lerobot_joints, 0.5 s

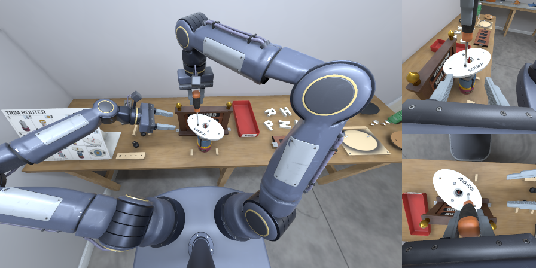R joints -27 31 18 72 -24 93 39, 439 -7 367, 0 -1 -100, -10 99 -1, 29. L joints 72 42 88 116 -5 43 109, 406 102 290, 16 -87 -47, -98 -18 -1, 60. Torso joints 587. Base. Head -3 56. Camera 43 -3 728, 55 -3 -83, -6 -100 0
{"right_j1.pos": -26.6, "right_j2.pos": 31.0, "right_j3.pos": 17.8, "right_j4.pos": 71.9, "right_j5.pos": -23.9, "right_j6.pos": 92.7, "right_j7.pos": 39.2, "right_grip.pos": 26, "left_j1.pos": 72.0, "left_j2.pos": 42.0, "left_j3.pos": 88.2, "left_j4.pos": 116.3, "left_j5.pos": -4.9, "left_j6.pos": 42.9, "left_j7.pos": 109.1, "left_grip.pos": 55, "t1.pos": 586.7, "forward.pos": 0.0, "left.pos": 0.0, "turn_left.pos": 0.0, "pan.pos": -3.2, "tilt.pos": 56.3}

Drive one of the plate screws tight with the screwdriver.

{"right_j1.pos": -25.2, "right_j2.pos": 30.4, "right_j3.pos": 20.7, "right_j4.pos": 70.3, "right_j5.pos": -24.7, "right_j6.pos": 94.8, "right_j7.pos": 24.8, "right_grip.pos": 0, "left_j1.pos": 72.1, "left_j2.pos": 41.9, "left_j3.pos": 88.3, "left_j4.pos": 116.4, "left_j5.pos": -4.8, "left_j6.pos": 42.9, "left_j7.pos": 109.1, "left_grip.pos": 55, "t1.pos": 586.6, "forward.pos": 0.0, "left.pos": 0.1, "turn_left.pos": 0.0, "pan.pos": -3.2, "tilt.pos": 56.3}
